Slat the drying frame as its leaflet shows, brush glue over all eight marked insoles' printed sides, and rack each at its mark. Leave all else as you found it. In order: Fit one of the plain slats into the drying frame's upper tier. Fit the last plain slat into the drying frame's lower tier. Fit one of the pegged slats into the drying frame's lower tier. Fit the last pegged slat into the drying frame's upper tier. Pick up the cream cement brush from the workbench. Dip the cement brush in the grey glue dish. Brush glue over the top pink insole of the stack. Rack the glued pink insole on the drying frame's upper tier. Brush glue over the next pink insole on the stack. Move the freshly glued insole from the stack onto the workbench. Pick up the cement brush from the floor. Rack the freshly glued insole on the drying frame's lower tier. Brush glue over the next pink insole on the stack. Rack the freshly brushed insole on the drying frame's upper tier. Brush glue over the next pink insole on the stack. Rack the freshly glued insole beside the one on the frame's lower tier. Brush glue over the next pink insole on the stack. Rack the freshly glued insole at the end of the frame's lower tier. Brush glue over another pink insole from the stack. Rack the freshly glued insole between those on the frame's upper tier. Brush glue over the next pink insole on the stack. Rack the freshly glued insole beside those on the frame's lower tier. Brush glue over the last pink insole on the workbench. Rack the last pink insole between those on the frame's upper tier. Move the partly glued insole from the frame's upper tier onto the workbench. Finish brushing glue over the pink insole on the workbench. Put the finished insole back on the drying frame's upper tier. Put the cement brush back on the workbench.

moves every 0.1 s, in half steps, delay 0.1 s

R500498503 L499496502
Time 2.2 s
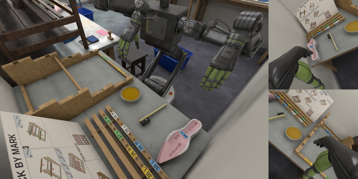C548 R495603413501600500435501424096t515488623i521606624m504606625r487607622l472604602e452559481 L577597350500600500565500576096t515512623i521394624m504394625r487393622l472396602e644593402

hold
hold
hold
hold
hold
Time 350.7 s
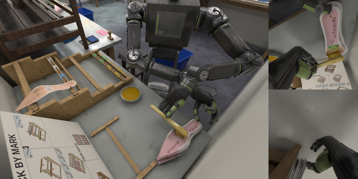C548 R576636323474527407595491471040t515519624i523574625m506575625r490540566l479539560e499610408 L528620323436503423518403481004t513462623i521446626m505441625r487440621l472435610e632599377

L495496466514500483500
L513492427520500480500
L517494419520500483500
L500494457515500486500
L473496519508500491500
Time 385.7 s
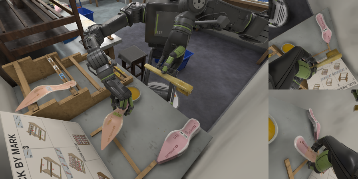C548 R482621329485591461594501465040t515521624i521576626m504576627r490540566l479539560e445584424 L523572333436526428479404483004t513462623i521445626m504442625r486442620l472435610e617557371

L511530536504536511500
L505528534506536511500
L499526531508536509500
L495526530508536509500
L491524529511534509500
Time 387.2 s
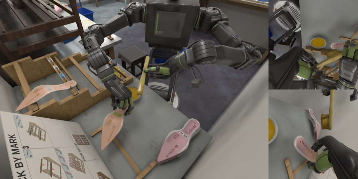C548 R482621329484591461594501465040t515521624i521576626m504576627r490540566l479539560e445584424 L509593357403512522481409464004t513462623i521445626m504442625r486442620l472435610e616586370

L468528515519530506500
L473534503513522503500
L479540490506510502500
L489530488
hold
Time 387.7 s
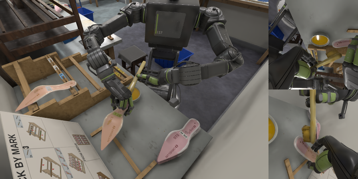C548 R482621329485591461594501465040t515521624i521576626m504576627r490540566l479539560e445584424 L502603357408506539477412458004t513462623i521445626m504442625r486442620l472435610e603590371

hold
hold
hold
hold
hold
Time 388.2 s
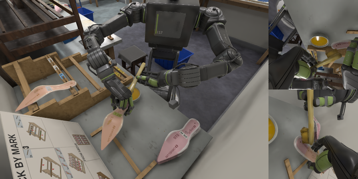C548 R482621329484591461594501465040t515521624i521576626m504576627r490540566l479539560e445584424 L502603357408506538477412458004t513462623i521445626m504442625r486442620l472435610e603590371

R503498500
hold
R503498503
hold
hold
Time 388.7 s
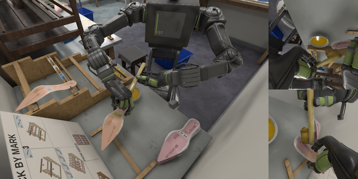C548 R482621329484591461594501465040t515521624i521576626m504576627r490540566l479539560e445584424 L503603357408506538477412458004t513462623i521445626m504442625r486442620l472435610e603590371

hold
R502498501
hold
hold
hold
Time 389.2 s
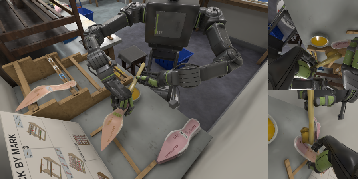C548 R482621329484591461594501465040t515521624i521576626m504576627r490540566l479539560e445584424 L503603357408506538477412458004t513462623i521445626m504442625r486442620l472435610e603590371

hold
hold
hold
hold
hold
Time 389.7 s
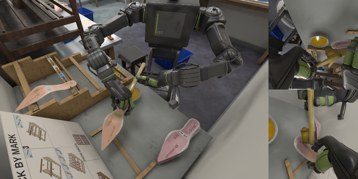C548 R482621329484591461594501465040t515521624i521576626m504576627r490540566l479539560e445584424 L503603357408506538477412458004t513462623i521445626m504442625r486442620l472435610e603590371

hold
hold
hold
hold
hold
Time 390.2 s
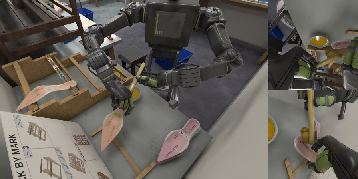C548 R482621329485591461594501465040t515521624i521576626m504576627r490540566l479539560e445584424 L503603357408506538477412458004t513462623i521445626m504442625r486442620l472435610e603590371

hold
hold
hold
hold
hold
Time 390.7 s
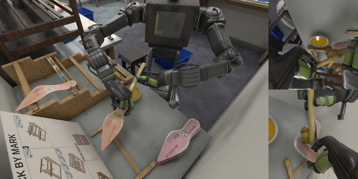C548 R482621329484591461594501465040t515521624i521576626m504576627r490540566l479539560e445584424 L503603357408506538477412458004t513462623i521445626m504442625r486442620l472435610e603590371

hold
hold
hold
hold
hold
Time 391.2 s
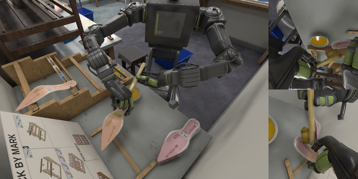C548 R482621329484591461594501465040t515521624i521576626m504576627r490540566l479539560e445584424 L503603357408506538477412458004t513462623i521445626m504442625r486442620l472435610e603590371

hold
hold
hold
hold
hold
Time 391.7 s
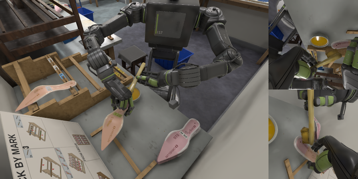C548 R482621329484591461594501465040t515521624i521576626m504576627r490540566l479539560e445584424 L503603357408506538477412458004t513462623i521445626m504442625r486442620l472435610e603590371

hold
hold
hold
hold
hold
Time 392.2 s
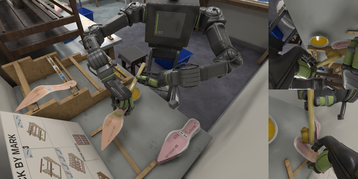C548 R482621329484591461594501465040t515521624i521576626m504576627r490540566l479539560e445584424 L503603357408506538477412458004t513462623i521445626m504442625r486442620l472435610e603590371

hold
hold
hold
hold
hold
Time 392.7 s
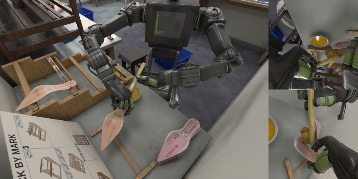C548 R482621329484591461594501465040t515521624i521576626m504576627r490540566l479539560e445584424 L503603357408506538477412458004t513462623i521445626m504442625r486442620l472435610e603590371

hold
hold
hold
hold
hold
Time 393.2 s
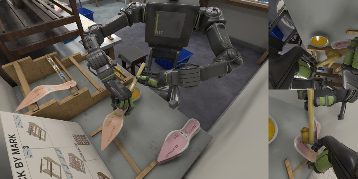C548 R482621329484591461594501465040t515521624i521576626m504576627r490540566l479539560e445584424 L503603357408506538477412458004t513462623i521445626m504442625r486442620l472435610e603590371

hold
hold
L504502498507502501500
L508504494513502503500
L508504494514502505500
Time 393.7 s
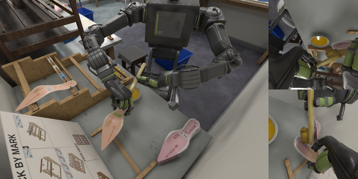C548 R482621329484591461594501465040t515521624i521576626m504576627r490540566l479539560e445584424 L503603356408503539477414454004t513462623i521445626m504442625r486442620l472435610e602591371

L508506497513502503500
L506516505509502502500
L506526511
L498518496
L488508474
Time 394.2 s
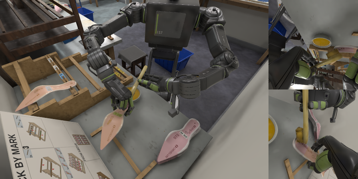C548 R483621329484591461594501465040t515521624i521576626m504576627r490540566l479539560e445584424 L504608356409499540478417449004t512462623i521445626m504442625r486441620l472435610e601595372

L482502463
L485498468
L498498499
L515496529
L524496542
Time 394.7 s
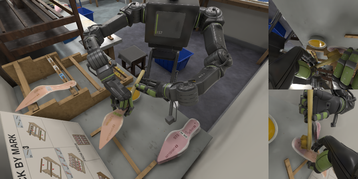C548 R482621329485591461594501465040t515521624i521576626m504576627r490540566l479539560e445584424 L502608352409499541478417449003t512462623i521445626m504441625r486441620l472435610e597593372

L524494542m501500501
L515496526m501501501
hold
hold
Lm500500499
